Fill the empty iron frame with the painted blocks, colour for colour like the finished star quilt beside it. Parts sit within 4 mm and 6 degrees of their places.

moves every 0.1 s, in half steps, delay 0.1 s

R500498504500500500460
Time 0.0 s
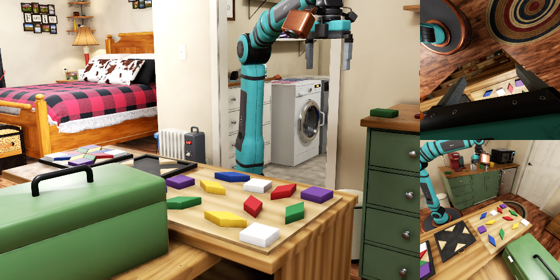C512 R584518560500600500566500425110

R498500496
R494502482498500502500
R486508460496500506500
R480516438492498508500
R473526416490498510500
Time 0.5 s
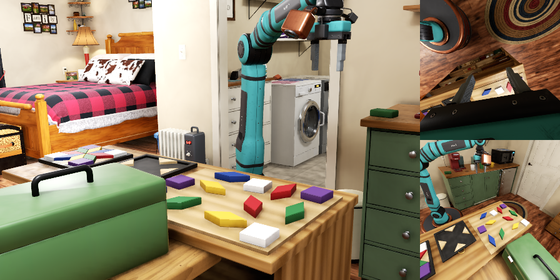C512 R582519554497600498566500425070

R465538394488498512500
R461548384486498514500
R461558380486496514500
R461562382486496514500
R461566386486498516500
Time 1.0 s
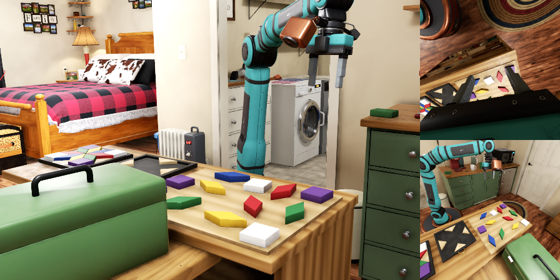C512 R574530529488599489568500427070

R463572388484498516500
R467578392484498516500
R467584396484496514500
R467590400484496514500
R469598406484496514500
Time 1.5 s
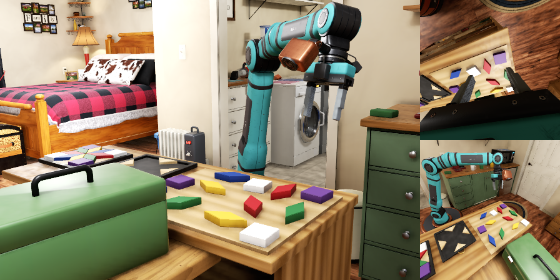C512 R566548505478595479570500428070

R473602416484498514500
R478604430486498514500
R484600448486498512500
R490586468490498510500
R494568484492498508500
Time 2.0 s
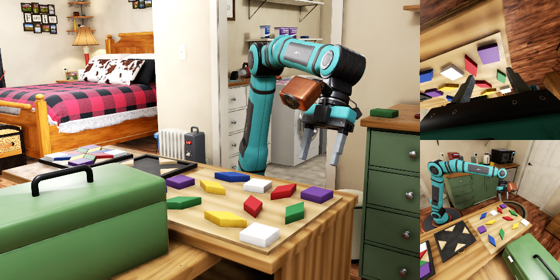C512 R561570489470590469571500430070

R498542496494498506500
R500520500
R500502502498500500500
hold
hold
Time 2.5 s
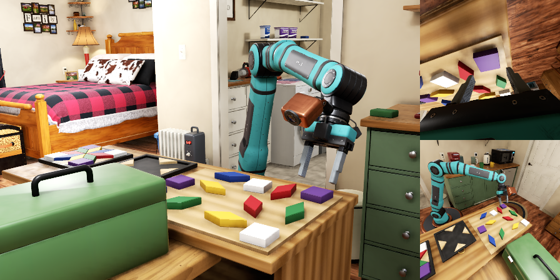C512 R561576488468589467571500430070

hold
hold
hold
R500494506
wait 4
R500510500
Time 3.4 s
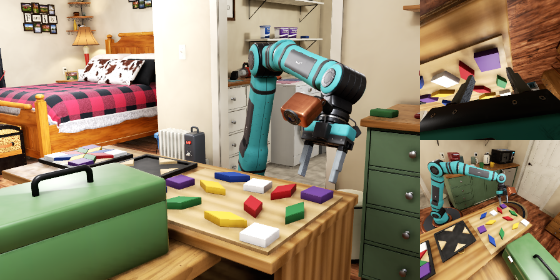C512 R561576489468589467571500430070

R500524498
R500536498
R500534500
R500526502
R500518504
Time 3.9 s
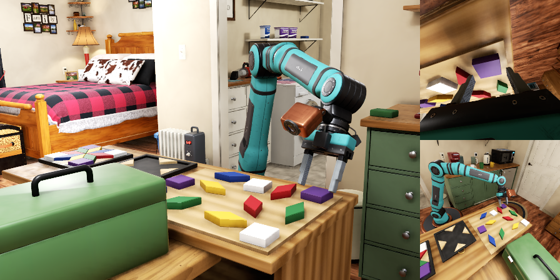C512 R561582488468589467571500430070

R500510504
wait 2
R500496502
hold
R500496502500500500460
R500496502500500500460
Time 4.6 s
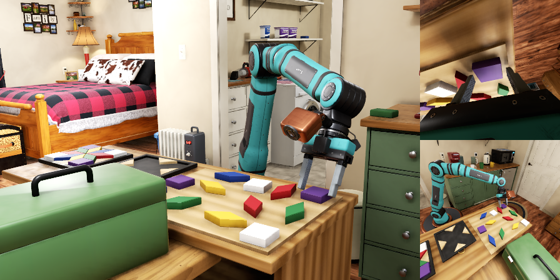C512 R561584488468589467571500430064

R500496502498500500460
R500498502498500500490
R500494504500500500490
R500484502500500502490
R498470504
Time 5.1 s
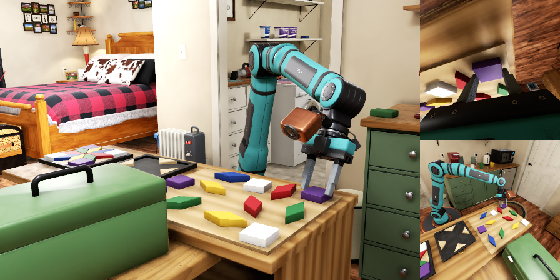C512 R561583488468589467571500430053

R484456516
R466452532500498500500
R438456554
R416464569500496498500
R401476581
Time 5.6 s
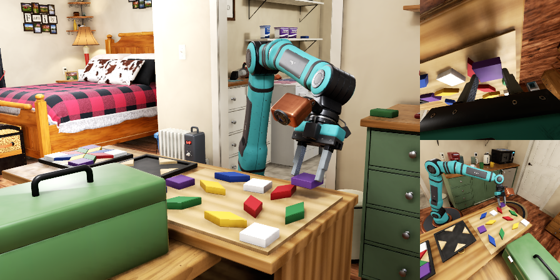C512 R552575495468589466572500431053

R395482587500496500500
R397486587
R397488587500496502500
R395490585
R395492587500496502500
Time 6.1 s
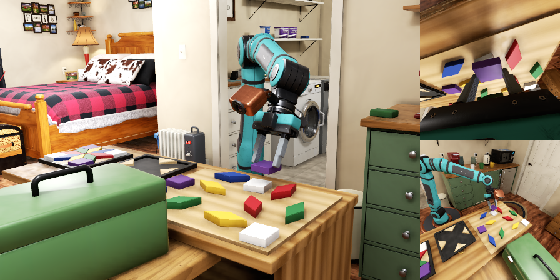C512 R529573514469589465574500433053

R395492587
R397492587500496500500
R397494585
R397496585500496500500
R395496587
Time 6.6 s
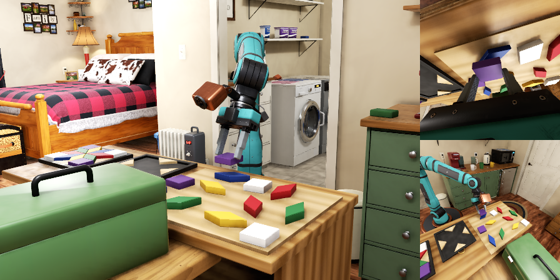C512 R507572532470589464576499435053

R395496587500496502500
R395498587
R395498585500496502500
R395500587
R395502587500496500500
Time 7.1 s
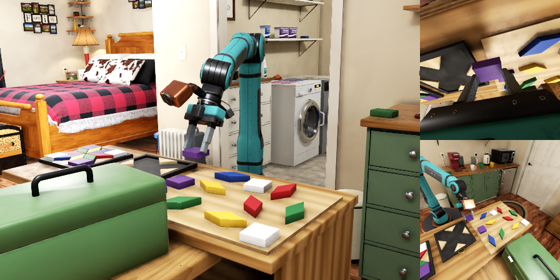C512 R484572550471588463578500437053

R397502587
R397504585502496500500
R395506585
R397508583500498502500
R406514577500498502500
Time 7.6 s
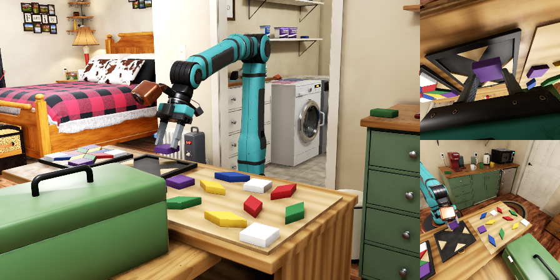C512 R461574569472589463580499439053

R418514569
R438518554
R458518538500498500500
R478514520
hold
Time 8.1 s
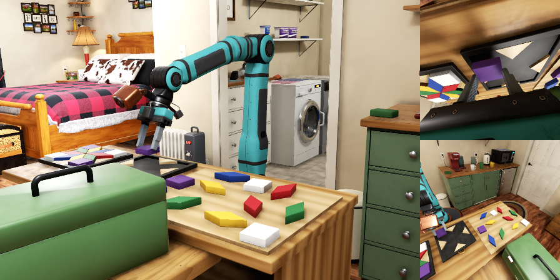C512 R448578580473589462581499441053

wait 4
R502498500
hold
R502498500
R502498500
hold
hold
hold
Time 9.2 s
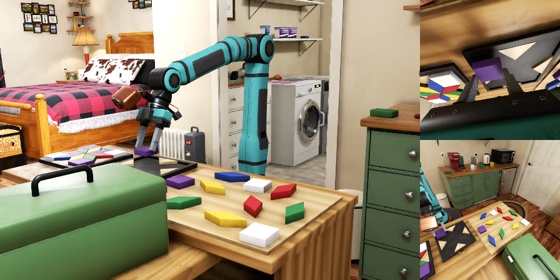C512 R448578579473589462581500441053

R502502502
R500508502502500502500
R500516500
R500518500
R502518500
R502516502
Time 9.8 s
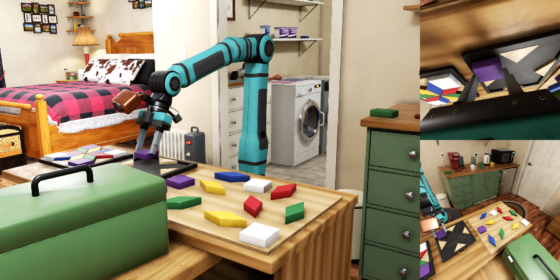C512 R448582579472589463581501441053

R502512504
R500508506
hold
hold
hold
